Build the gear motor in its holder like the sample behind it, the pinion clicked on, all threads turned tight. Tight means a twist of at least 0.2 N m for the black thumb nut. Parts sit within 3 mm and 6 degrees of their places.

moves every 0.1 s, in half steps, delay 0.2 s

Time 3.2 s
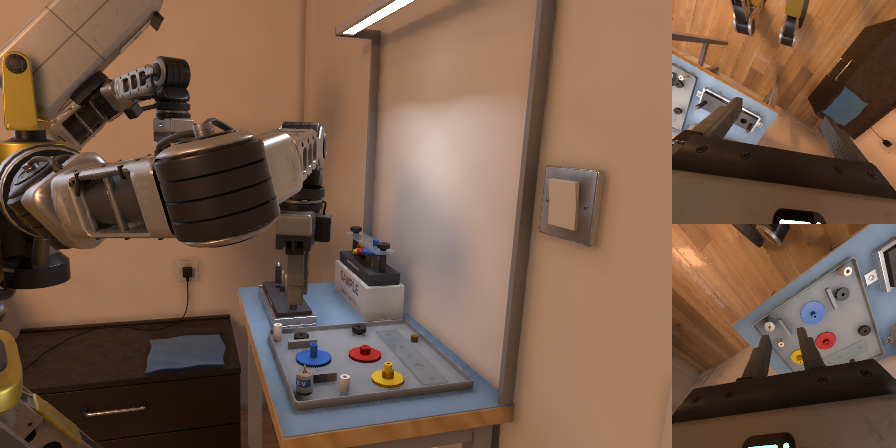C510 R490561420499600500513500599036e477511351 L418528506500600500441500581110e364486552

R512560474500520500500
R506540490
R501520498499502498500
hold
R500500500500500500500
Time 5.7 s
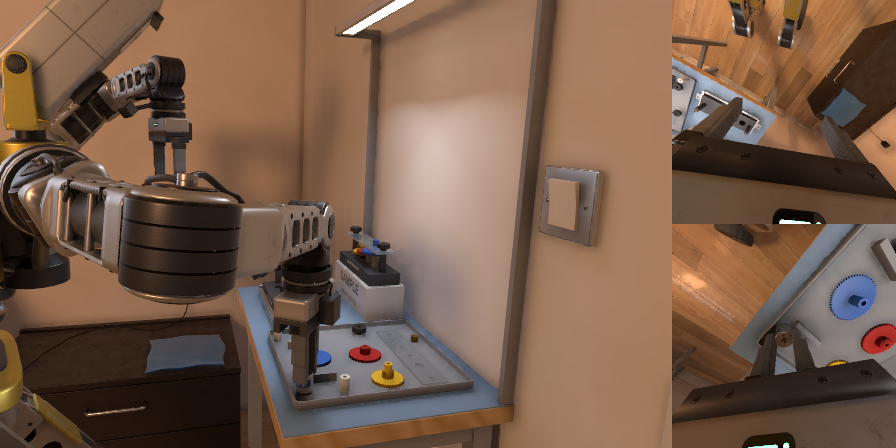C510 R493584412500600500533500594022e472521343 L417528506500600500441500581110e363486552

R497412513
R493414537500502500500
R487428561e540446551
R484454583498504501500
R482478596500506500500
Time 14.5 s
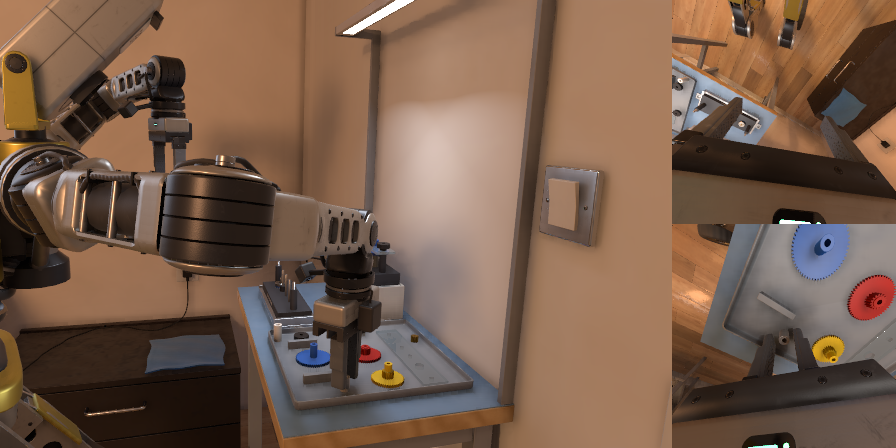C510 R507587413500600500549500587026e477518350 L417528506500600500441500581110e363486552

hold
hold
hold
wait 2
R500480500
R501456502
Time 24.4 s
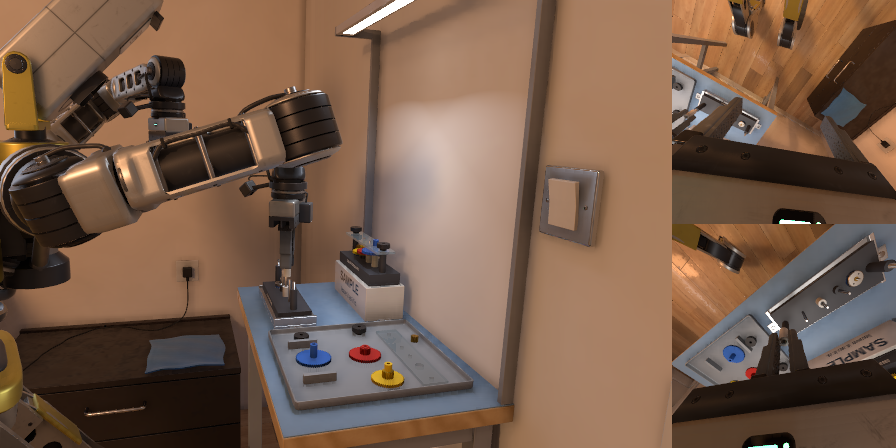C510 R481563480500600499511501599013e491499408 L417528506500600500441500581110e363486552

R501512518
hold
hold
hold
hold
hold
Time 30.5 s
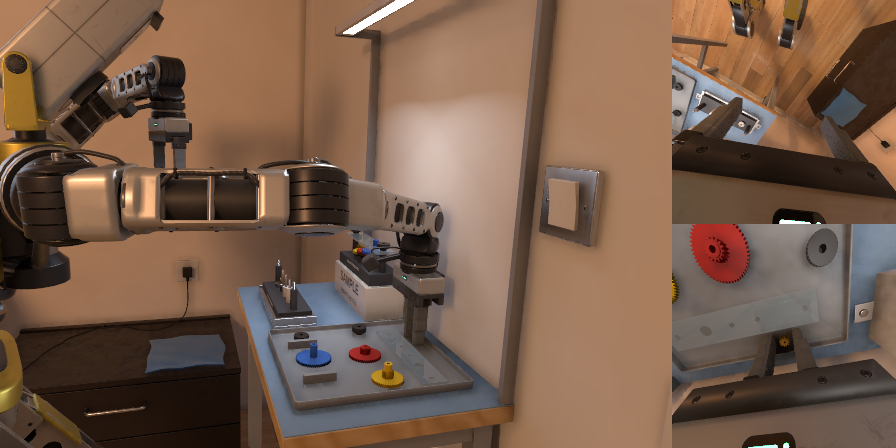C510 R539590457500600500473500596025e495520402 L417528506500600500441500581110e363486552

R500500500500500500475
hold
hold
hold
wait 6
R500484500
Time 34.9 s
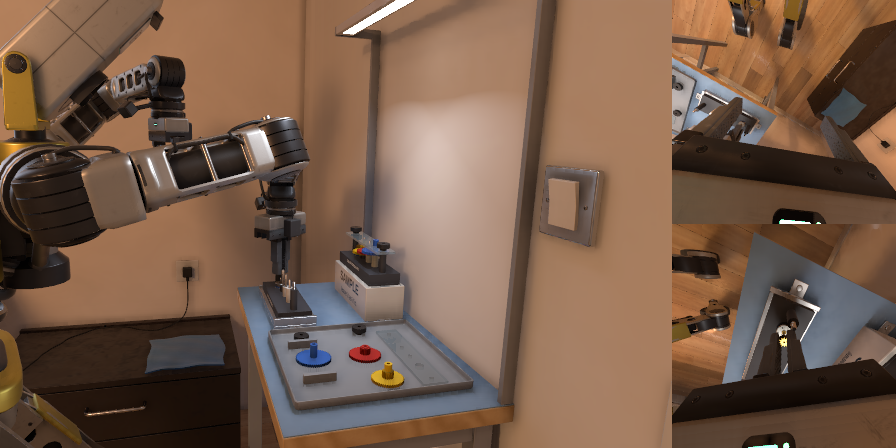C510 R474577511500600500563500578010e479507441 L417528506500600500441500581110e363486552

R500512500
R500508500
hold
hold
hold
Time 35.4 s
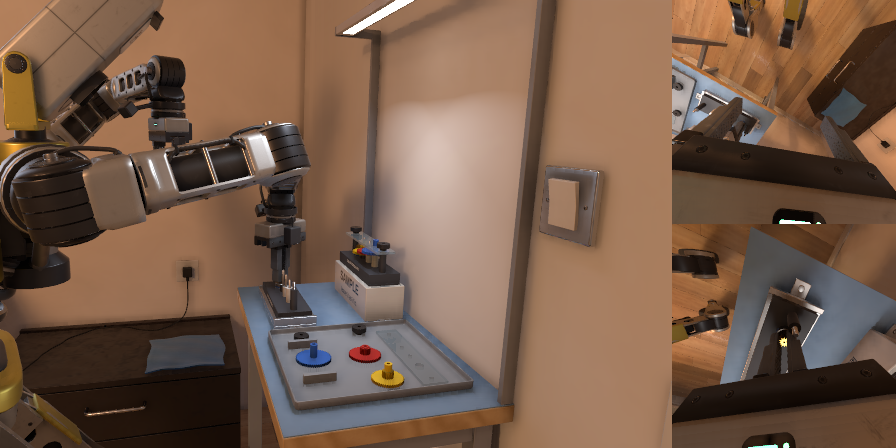C510 R474580511500600500563500578010e479509441 L417528506500600500441500581110e363486552

hold
R500500500500500500510
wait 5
R500490500
R500482500
R502482499
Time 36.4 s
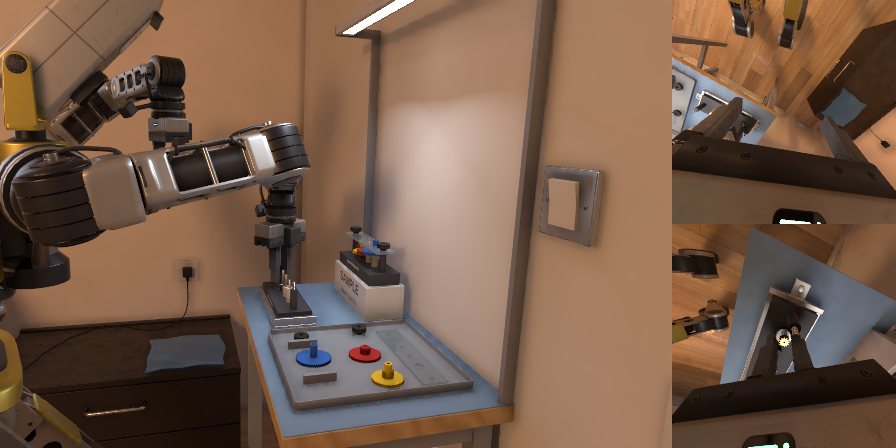C510 R474580511500600500563500578020e479509441 L417528506500600500441500581110e363486552

R501488498
R502494499
hold
hold
R499502498500500500480
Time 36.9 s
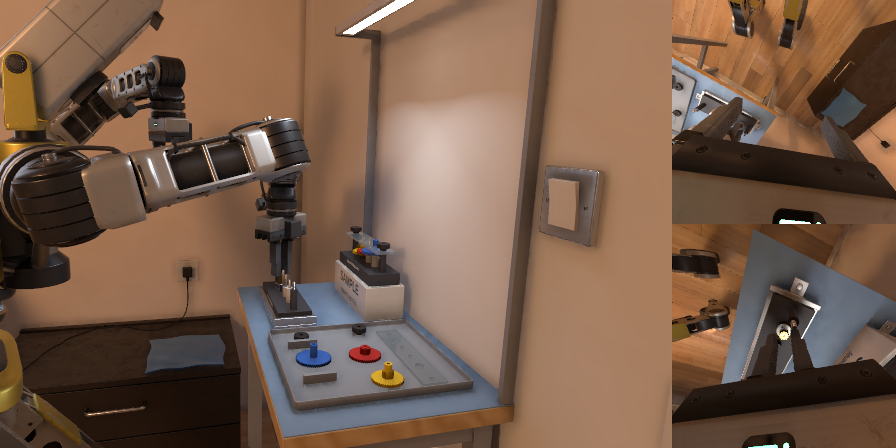C510 R475577511500600500563500578020e479507441 L417528506500600500441500581110e363486552

hold
R500500500
hold
hold
R500508500
R500514500
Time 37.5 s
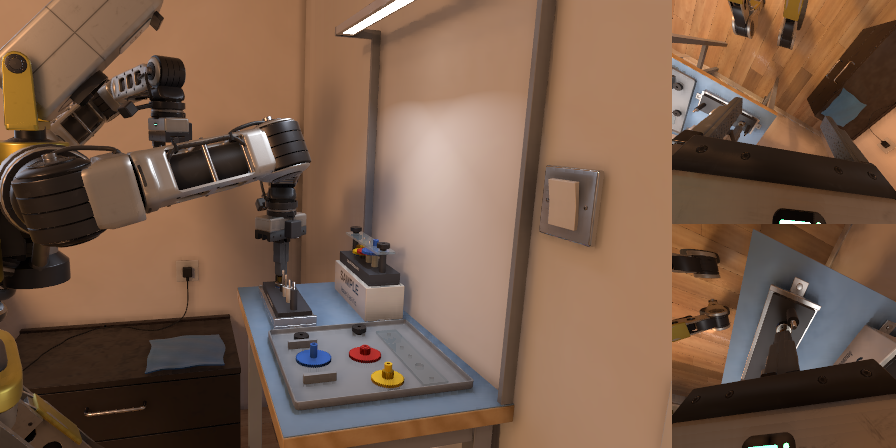C510 R474577511500600500563500578000e479507441 L417528506500600500441500581110e363486552

hold
R500506500
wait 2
R500512500
R500516500
R500520500
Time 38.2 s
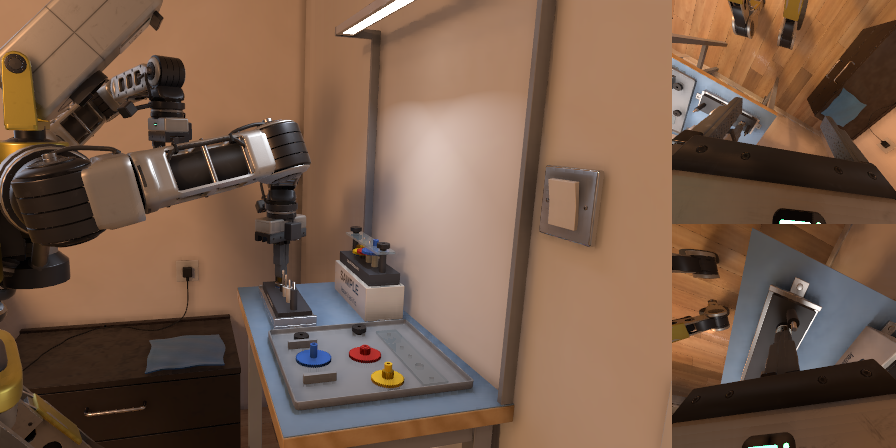C510 R474578511500600500563500578000e479507441 L417528506500600500441500581110e363486552

R500526500
hold
hold
hold
R501512498
R501500498
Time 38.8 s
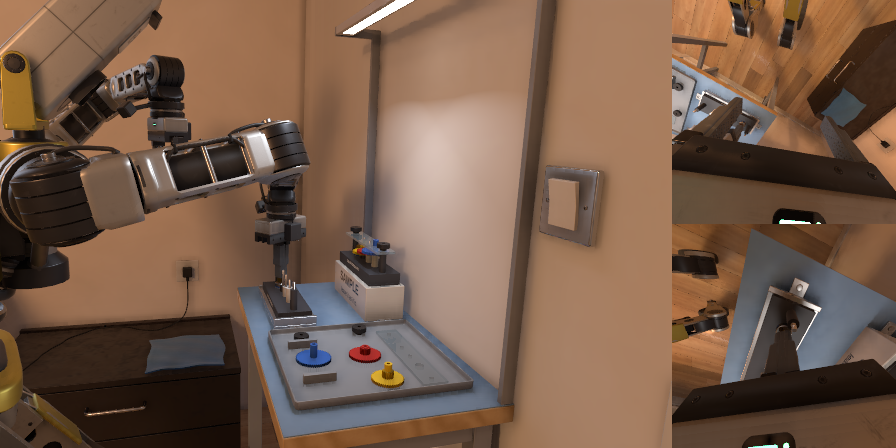C510 R474578511500600501563499578000e479508441 L416528506500600500441500581110e363486552

R501484498
R504466493500500500524
R514448474500502500500
R527440452500504500500
R538456432500504500500
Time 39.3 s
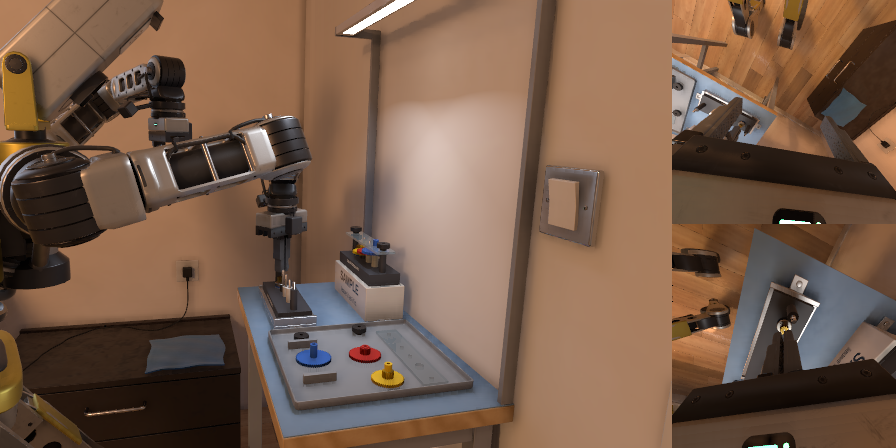C510 R475573510500600500563500578018e480506440 L417528506500600500441500581110e363486552

R545478418500504500500
R549492413498506501500e529484414
R551498410498506501500e523488415
R549500411498504501500
R549500411500504500500
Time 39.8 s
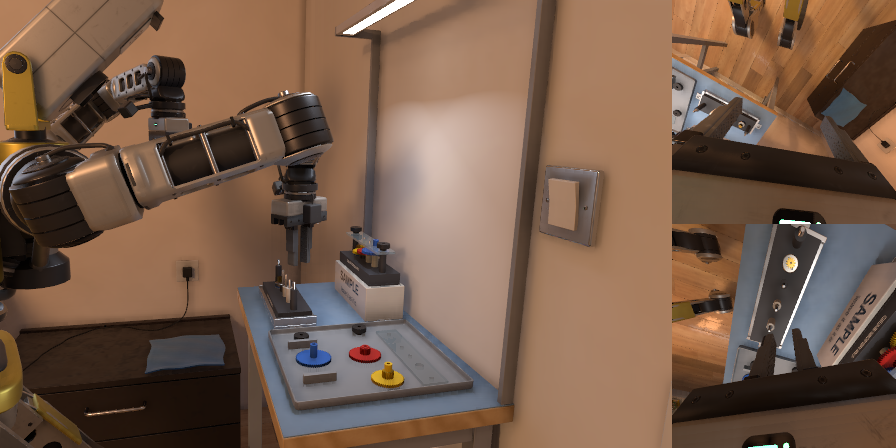C510 R487565489500600500567500574024e488499420 L417528506500600500441500581110e363486552

R549500411500506500500
R549500411498506501500
R549500413498504501500
R549500413498504501500e494504421
R549500411500506500500
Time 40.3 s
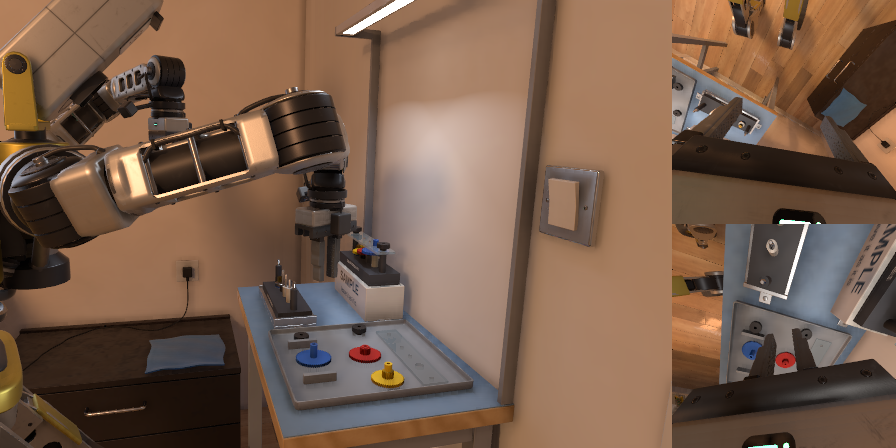C510 R500565464500600500570500571024e492500395 L417528506500600500441500581110e363486552

R549500411500506500500
R549502411498506501500
R549502413
R548512415500504500500
R545528418499506498500
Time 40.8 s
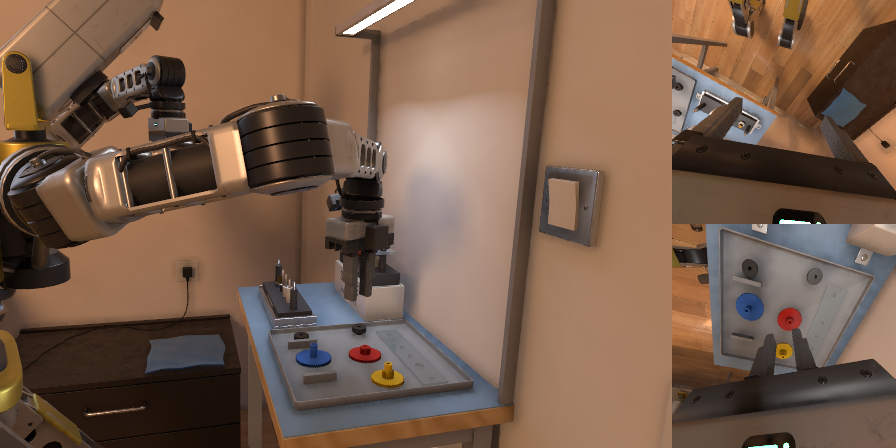C510 R514565440500600500574500568024e489504374 L417528506500600500441500581110e363486552

R535554435e486520464
R526570456498502501500
R515562478500502500500
R506544490
R501522498
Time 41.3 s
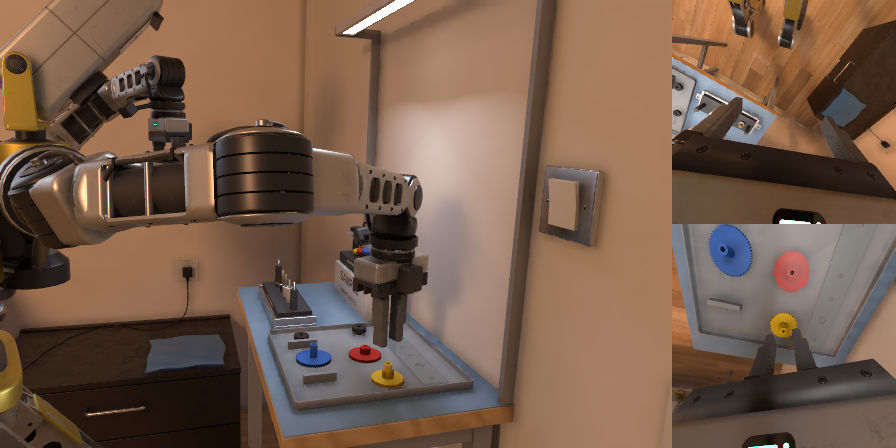C510 R523577422500600500576500565024e485510363 L417528506500600500441500581110e363486552

hold
hold
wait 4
R498508501
R498514501
R498518501
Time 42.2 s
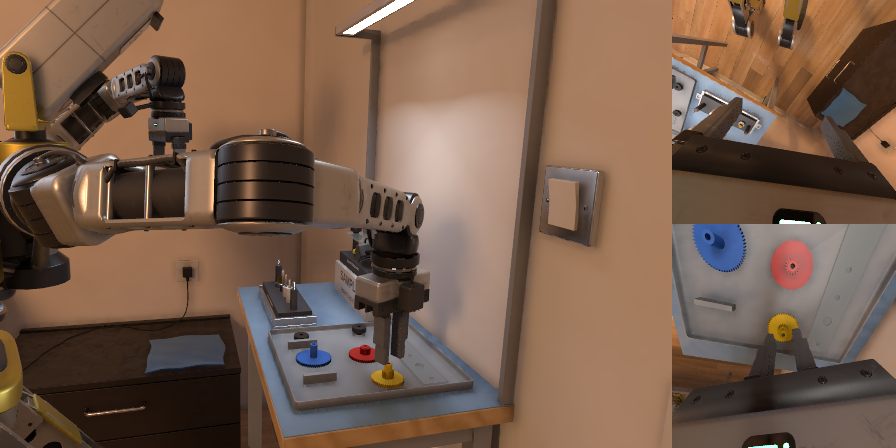C510 R524582421500600500576500565024e485512362 L417528506500600500441500581110e363486552

R498516501
R500510500
hold
hold
R500500500500500500476
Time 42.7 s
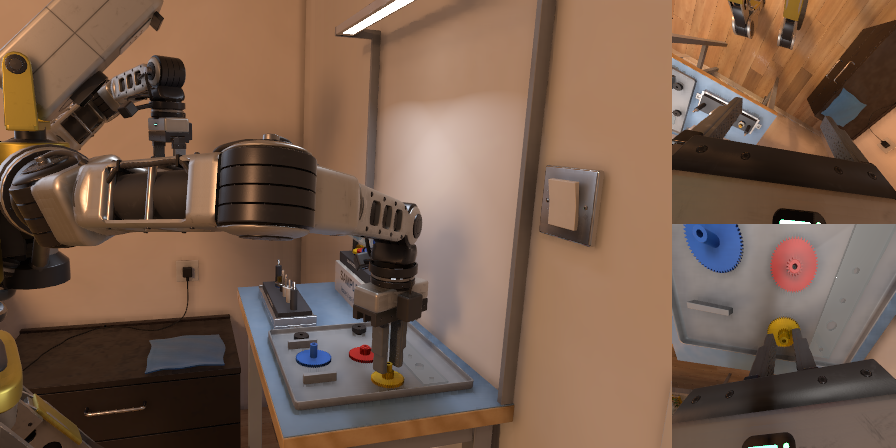C510 R523585422500600500576500565024e486513363 L417528506500600500441500581110e363486552

hold
hold
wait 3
R499482498
R498460501
R494432510
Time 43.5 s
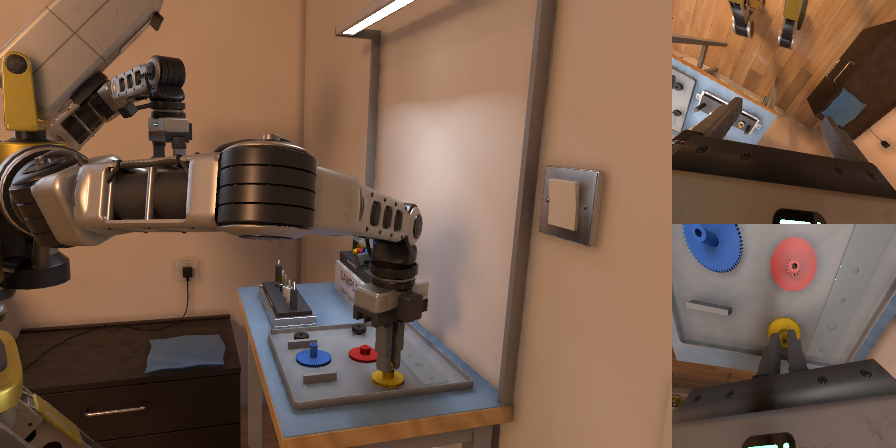C510 R523585422500600500576500565011e486513363 L417528506500600500441500581110e363486552

R489414520500502500500
R476420543498504501500
R461438566498504501500e513462540
R453466583500504500500e516464554
R449488590500506500500e518472561
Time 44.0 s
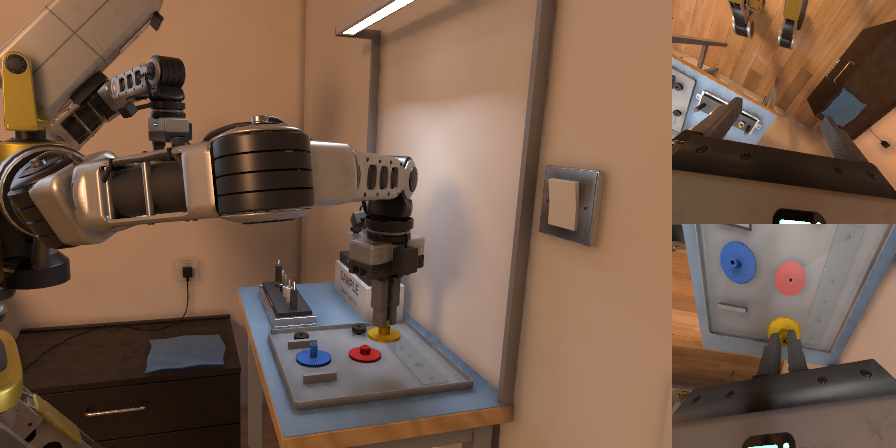C510 R520568426500600500577500564011e485508364 L417528506500600500441500581110e363486552

R448498592501506502500e518478568
R446500593502506501500e515480573
R446500593502506499500
R446500593500504500500
R448500592500504500500
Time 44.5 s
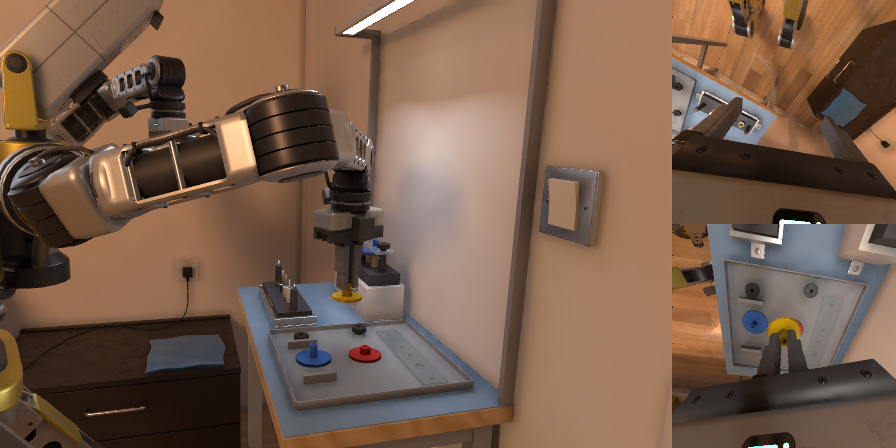C510 R507563451500600500580500560011e490500381 L417528506500600500441500581110e363486552

R448500592502506499500
R447500590502506499500e490486589
R447500590500506500500
R449500588500506500500
R452500585502504501500
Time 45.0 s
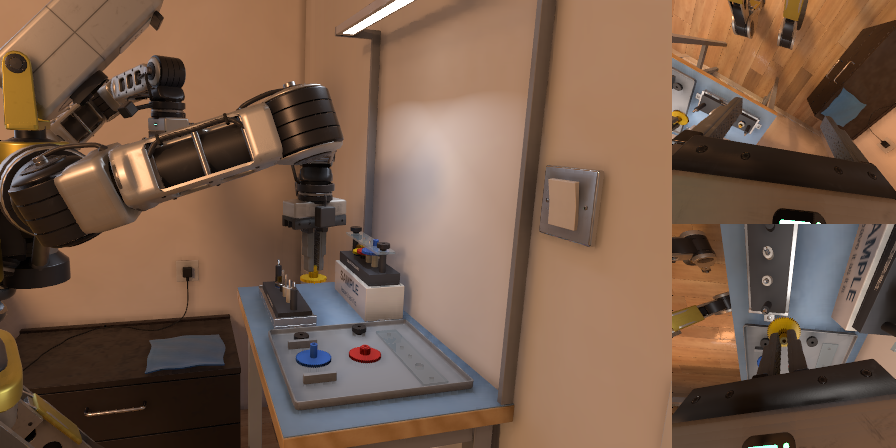C510 R492563476500600500583500556011e490497405 L417528506500600500441500581110e363486552

R457502580502504501500
R459506573502504499500
R469514554
R480516534500502500500
R490510517500502500500
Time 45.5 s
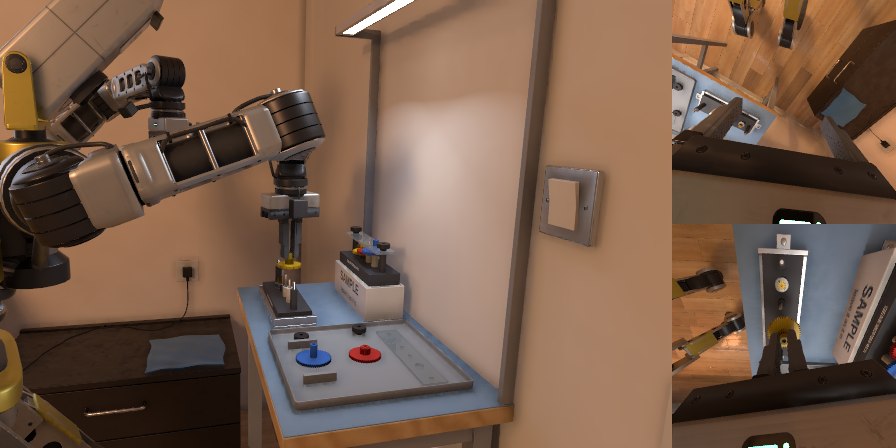C510 R479564499500600500586500552011e484498428 L417528506500600500441500581110e363486552

hold
R500500500
hold
hold
hold
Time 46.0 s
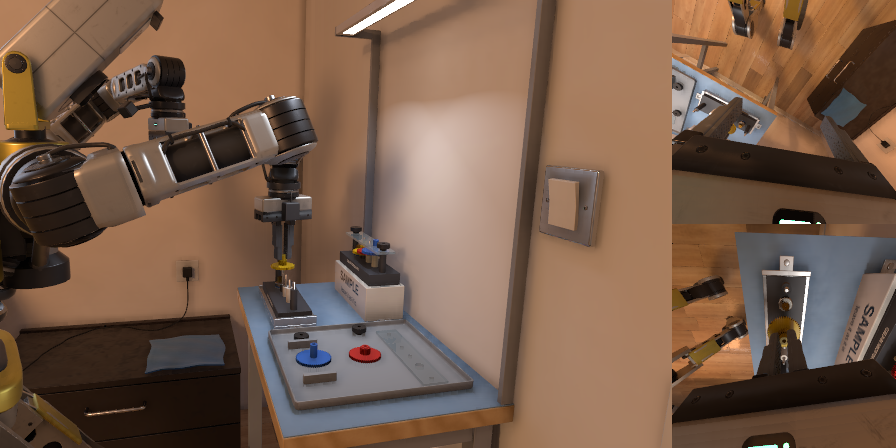C510 R476566504500600500586500551011e482499433 L417528506500600500441500581110e363486552

hold
R502506501
R502512501
R502518501
R500522500
R500532500
R500538500
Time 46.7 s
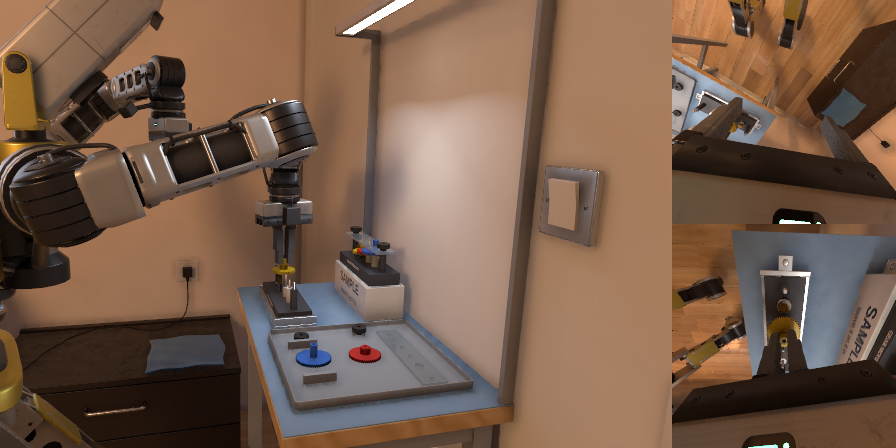C510 R476569504500600500586500551011e482501434 L417528506500600500441500581110e363486552

R500530500e501508502
R500518500e499502502
R500508500
hold
hold
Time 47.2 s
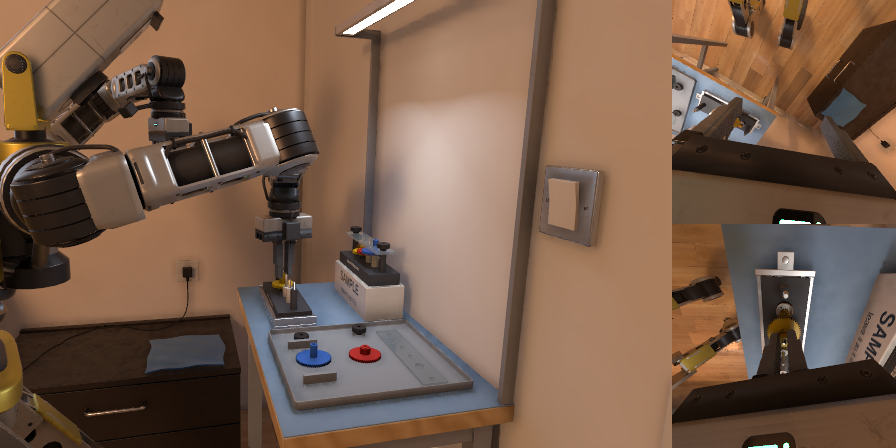C510 R476576504500600500586500551011e482504435 L417528506500600500441500581110e363486552

hold
hold
R500502500500500500510
R500502500500500500508
hold
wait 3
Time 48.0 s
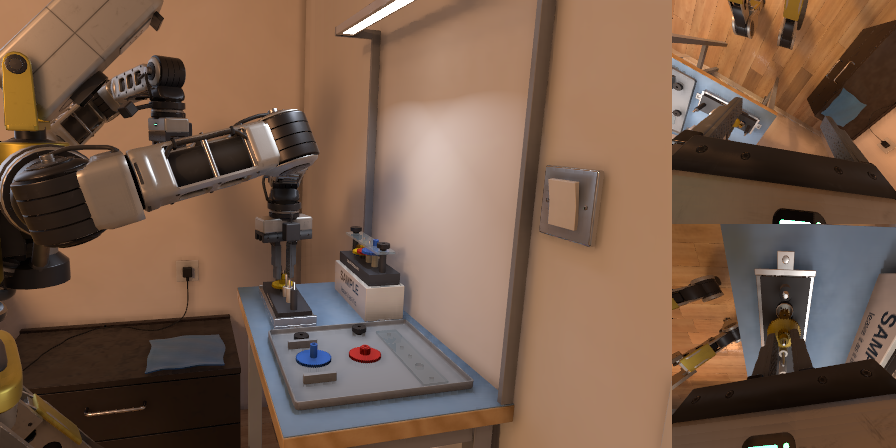C510 R476576504500600500586500551019e482504435 L417528506500600500441500581110e363486552

R503484495
R509468487500500500510
R524462465500502500500
R538466440
R547478426500504500500
R551490418
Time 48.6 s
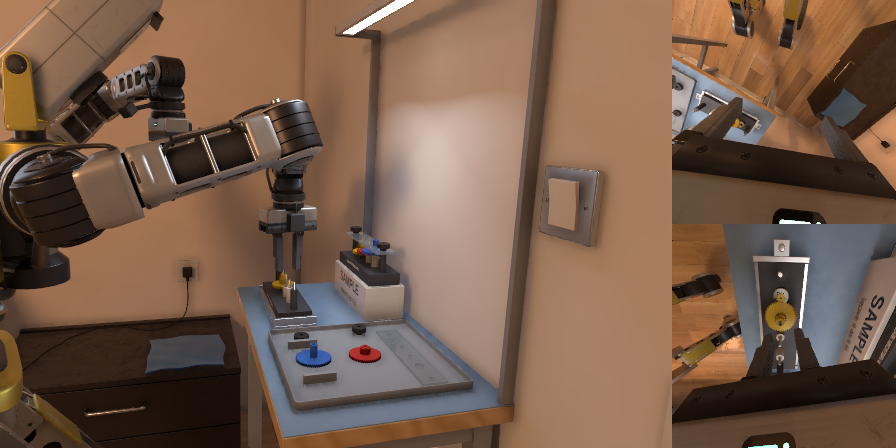C510 R480570499500600500587500550029e484501430 L417528506500600500441500581110e363486552

R554498415500502500500
R556500415500504500500e517498415
R556500413498504501500e510496419
R556500413498504501500
R556500413
